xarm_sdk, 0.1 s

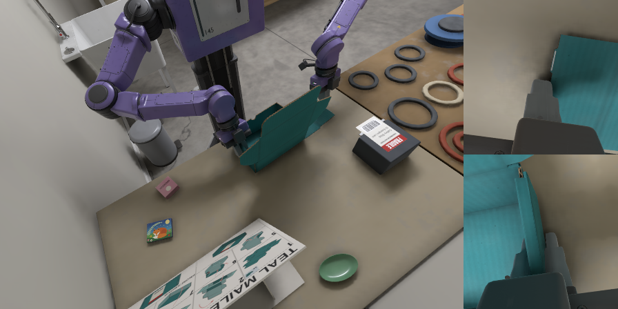R 507 -151 23, 48 6 -88, 12 -99 0, 13. L 450 217 19, 17 2 -99, 13 -99 0, 0. Base. Camera 890 -286 653, -55 13 -83, 45 88 -15
right.set_servo_cartesian([507.3, -151.5, 23.4, 179.9, -28.6, 7.0])
right.set_gripper_position(118)
left.set_servo_cartesian([449.9, 217.2, 19.1, -179.9, -9.8, 7.2])
left.set_gripper_position(0)
base.move(0.0, 0.0, 0.0)

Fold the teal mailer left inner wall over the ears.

right.set_servo_cartesian([509.3, -151.9, 15.2, 180.0, -29.9, 7.2])
right.set_gripper_position(37)
left.set_servo_cartesian([450.9, 213.2, 28.8, -189.9, -9.4, 8.9])
left.set_gripper_position(30)
